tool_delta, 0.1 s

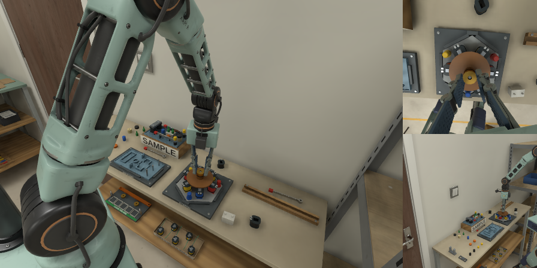R 28 525 549, 0 100 0, 98 0 -18, 27. Base. Camera 1467, 3 56 83, 100 -6 0

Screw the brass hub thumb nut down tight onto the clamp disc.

R500501500500500555490 B500500500
